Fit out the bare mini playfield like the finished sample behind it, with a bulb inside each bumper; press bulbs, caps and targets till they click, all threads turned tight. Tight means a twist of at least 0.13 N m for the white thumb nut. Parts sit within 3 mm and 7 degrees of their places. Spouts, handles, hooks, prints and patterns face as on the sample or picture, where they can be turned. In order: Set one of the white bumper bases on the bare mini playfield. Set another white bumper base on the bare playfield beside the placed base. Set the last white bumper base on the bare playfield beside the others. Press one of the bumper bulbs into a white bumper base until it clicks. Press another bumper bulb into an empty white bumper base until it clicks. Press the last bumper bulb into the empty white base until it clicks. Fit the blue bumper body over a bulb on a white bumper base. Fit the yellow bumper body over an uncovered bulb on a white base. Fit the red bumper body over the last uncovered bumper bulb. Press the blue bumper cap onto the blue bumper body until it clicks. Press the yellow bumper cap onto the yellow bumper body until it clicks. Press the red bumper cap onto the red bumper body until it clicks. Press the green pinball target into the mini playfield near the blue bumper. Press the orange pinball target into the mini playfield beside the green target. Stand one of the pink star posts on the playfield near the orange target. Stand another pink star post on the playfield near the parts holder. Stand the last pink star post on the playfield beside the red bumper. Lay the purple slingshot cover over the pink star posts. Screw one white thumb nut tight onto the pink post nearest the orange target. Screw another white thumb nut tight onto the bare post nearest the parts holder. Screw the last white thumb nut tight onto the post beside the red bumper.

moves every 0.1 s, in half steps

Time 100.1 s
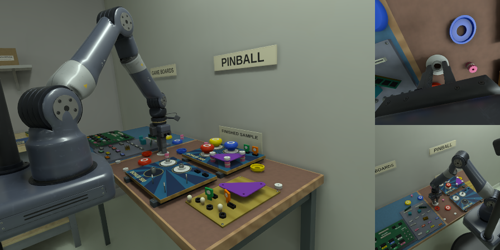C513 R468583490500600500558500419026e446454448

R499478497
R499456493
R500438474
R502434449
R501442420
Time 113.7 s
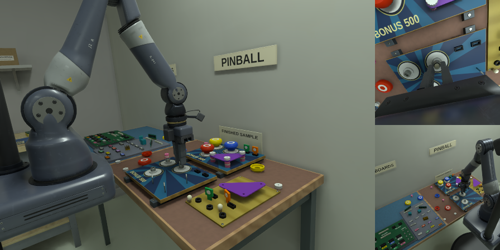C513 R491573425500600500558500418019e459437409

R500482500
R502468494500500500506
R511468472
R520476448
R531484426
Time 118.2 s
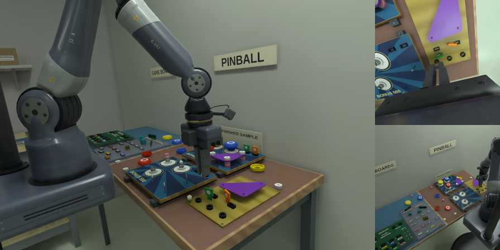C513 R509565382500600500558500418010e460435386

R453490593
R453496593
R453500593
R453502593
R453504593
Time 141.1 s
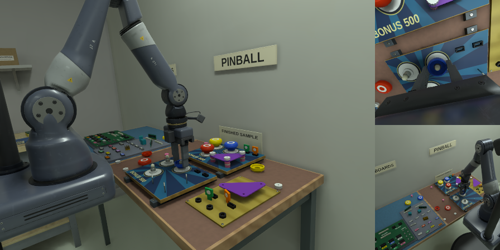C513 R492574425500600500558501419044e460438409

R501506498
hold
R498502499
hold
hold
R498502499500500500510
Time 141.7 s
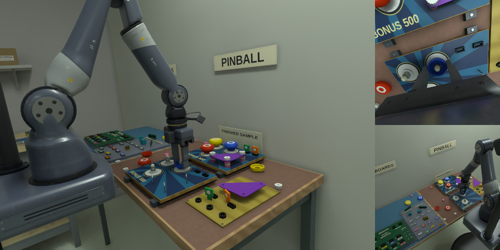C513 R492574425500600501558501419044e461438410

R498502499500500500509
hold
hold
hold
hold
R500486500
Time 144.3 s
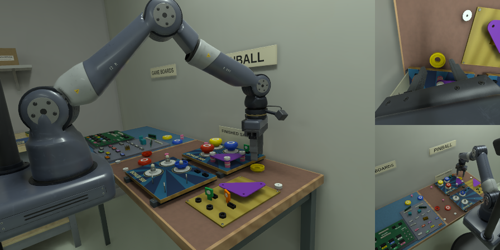C513 R555572424499600501448500415057e489464406

R498526499500528500500
R498512499501518498500
hold
hold
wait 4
R496498498
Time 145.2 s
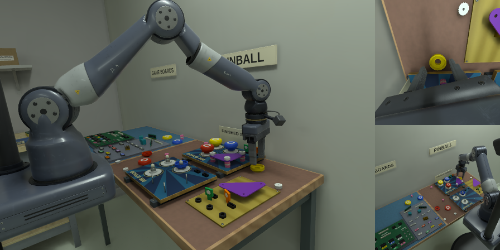C513 R555576424500600501436501423057e490466407

hold
hold
hold
R499512497
R499524497
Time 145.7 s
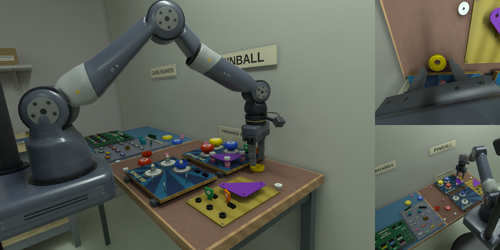C513 R555576424500600501436501423057e490466407

R499526497
R501520498
R499516497
R498512499500500500460
R498506499500500500460
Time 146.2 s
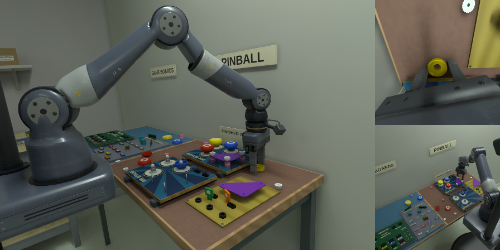C513 R555582423500600501436501423053e492469407

R498502499500500500460
R498500499500500500460
R498500499500500500490
R498500499500500500490
R498500499500500500490
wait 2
R498478499
R498454499
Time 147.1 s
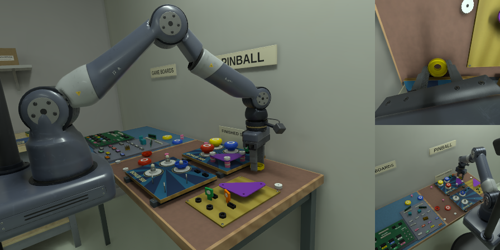C513 R555581423500600501436500423044e492469407

R498430499
R491420501500496500500
R469422507500484500500
R444434514500472500500
R419454518500464500500
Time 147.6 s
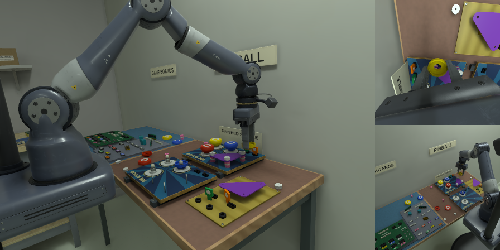C513 R547561425500600501449501414044e482455406

R402472522500462500500
R394484525500462500500
R392492525499464502500
R392500525499464502500
R394504525500462500500
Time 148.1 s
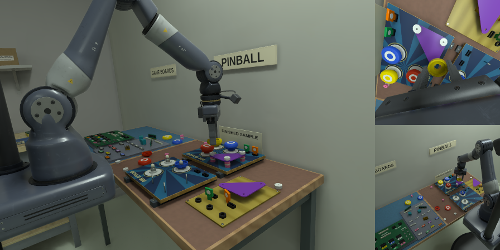C513 R521559432500600500478500402044e465441408

R394508525500462500500
R392512525501462503500
R393516523501462503500
R397518524500462500500
R404520523500462500500
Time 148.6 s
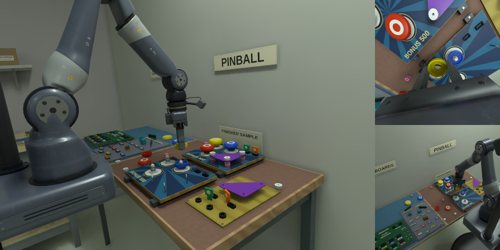C513 R490563439500600500518500402044e452434412

R416520519502462501500
R441518512501464503500
R462514508499466502500
R483508504500480500500
hold
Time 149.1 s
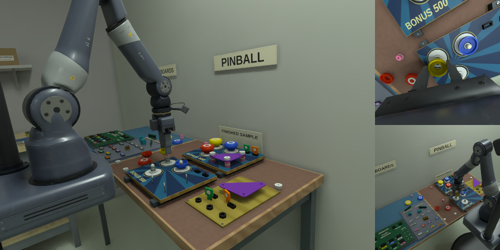C513 R478567442500600500543500410044e447434415

hold
R501500498
R501502498
R503514499
R504526500
R502528501
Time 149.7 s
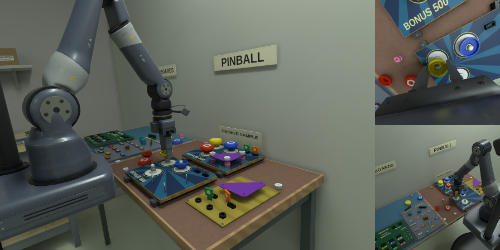C513 R479570442500600500543500410044e450436417

R500524500
R499518497
R499514497
hold
hold
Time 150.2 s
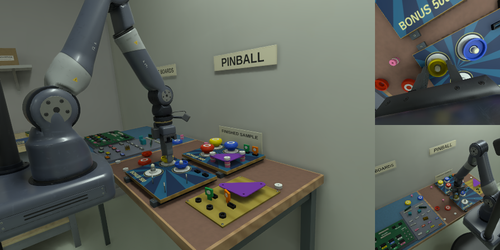C513 R479574442500600500543500410044e453438420

R500502500500500500510
R500502500500500500509
hold
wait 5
R501500498
R502500496
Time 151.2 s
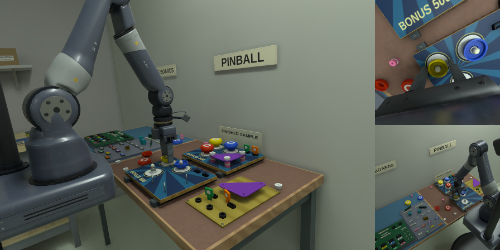C513 R479575442500600500543500410053e453438420

hold
hold
hold
R497480503
R492462510500500500504
R480452526500508500500
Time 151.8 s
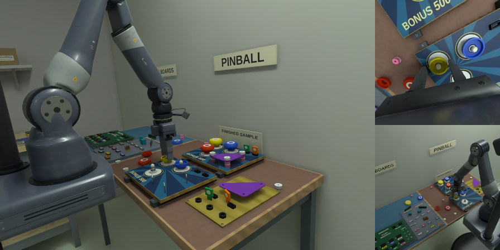C513 R478571443500600500543500410054e450436418

R469456548500518500500
R457470567500526500500
R449488581500532500500
R445504585500536500500
R445514585502536501500
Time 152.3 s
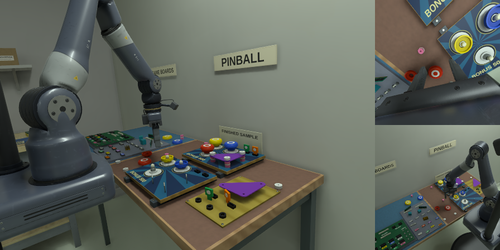C513 R466565461501600500519499402057e440435424

R446524584502536501500
R447530580502538501500
R453532571502536501500
R460530561501532503500
R472526542501528503500
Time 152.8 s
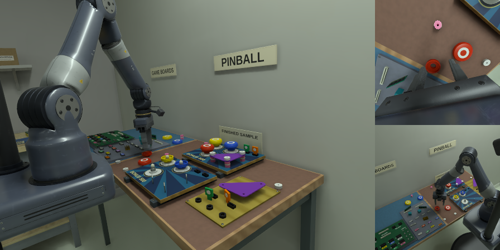C513 R453573482500600500486500401057e436442440

R483520525502524501500
R494510510
R499502502500504500500
hold
hold
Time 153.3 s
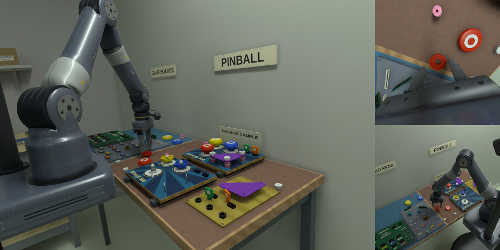C513 R450576486500600500475500403057e435445443

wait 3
R502498496
hold
hold
R499500497
hold
R499506497
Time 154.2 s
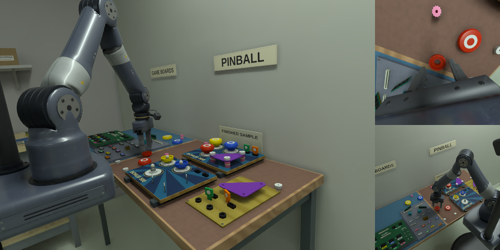C513 R450576485500600500475500403057e435445443

R501518498
R501526498
R501524498
R499518497
R499514497
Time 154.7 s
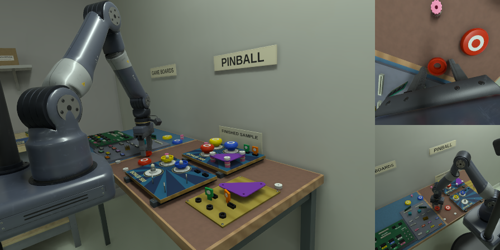C513 R450582485500600500475500403057e436449447

R501508498502500501460
R501504498502500501460
R501502498500500500460
R499500497501500498460
R499500497501500498490
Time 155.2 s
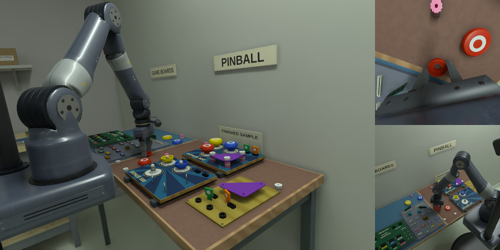C513 R450583485500600500475500403043e437449447

R501500498500500500490
R500500500499500502490
R500500500500500500500
hold
hold
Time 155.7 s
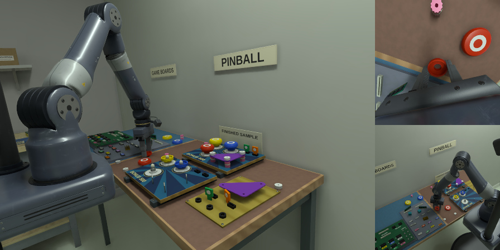C513 R450583485500600500475500403043e437449448

R501482498
R500462496
R501450492
R505448483500498500500
R511452457500488500500
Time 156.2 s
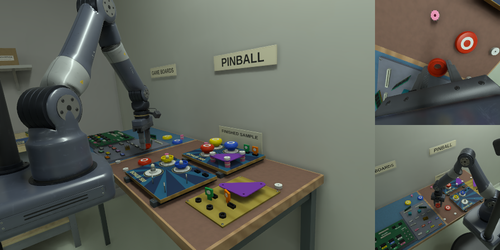C513 R451572483500600500477500403043e435443441

R518460432500478500500
R523470412500472500500
R526478407500468500500
R528484401500466500500
R526488400498464499500
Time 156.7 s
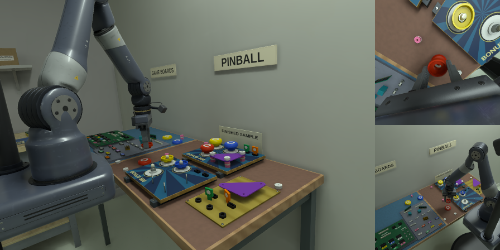C513 R458566459500600501505501400043e436434424

R526492400498462499500
R526496400498462499500
R526498400498462499500
R526500405498464499500
R523504412500466500500
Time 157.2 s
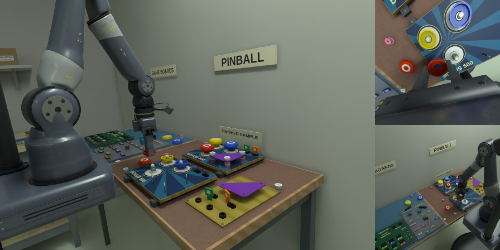C513 R465565433500600501539501408043e439429410

R521508424500466500500
R516510446498468499500
R511510468498474499500
R504506484498484499500
hold
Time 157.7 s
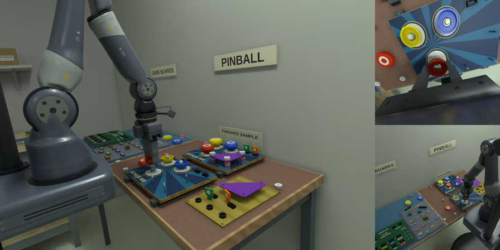C513 R468567422500600500558500419043e443429406

hold
hold
R501500498
hold
R500508500
R500520500
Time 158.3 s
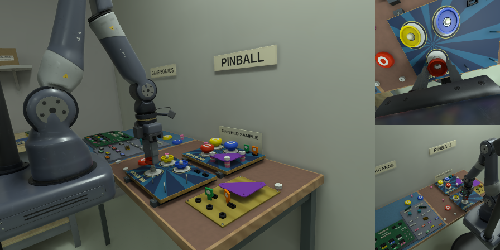C513 R468569422500600500558500419043e444430406

R500528500
R501528498
R500522500
R501516498
R501510498
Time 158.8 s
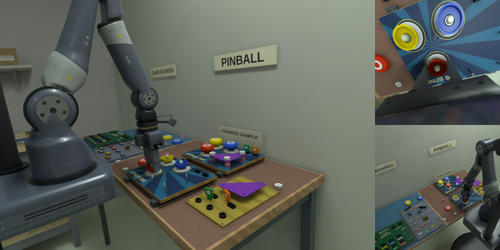C513 R468575423500600500558500419043e451434411

hold
hold
R501502498500500500510
R501502498500500500509
hold
R498500499
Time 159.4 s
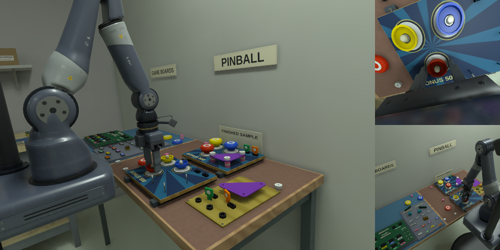C513 R468575422500600500558500419052e451434411

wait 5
R500500500
hold
hold
R500482500
R500466504500500500515
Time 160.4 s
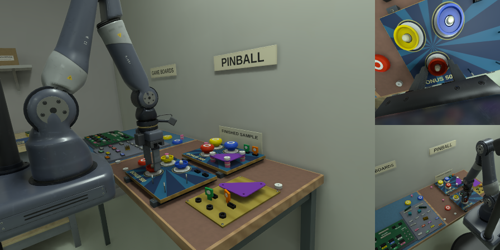C513 R468573423500600500558500419054e450433411

R503460523
R507462546
R511468572
R513476590
R516482598
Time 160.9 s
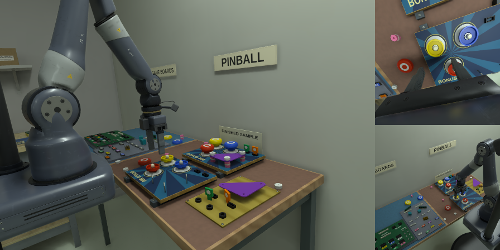C513 R470564440500600499558500419067e442431412

R515486599
R516490602
R515494599
R515496599
R516498602
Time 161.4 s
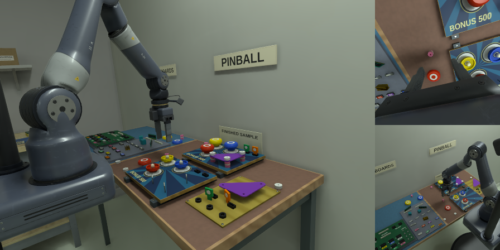C513 R474562468500600499558500419067e443436425

R515500599
R515502599
R515504599
R515508599
R515510599
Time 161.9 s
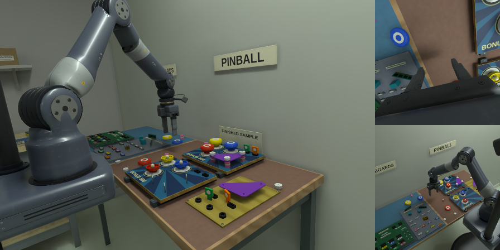C513 R478564496499600499558500419067e446447440

R516514598
R514518597
R513524594
R511530583
R512534566
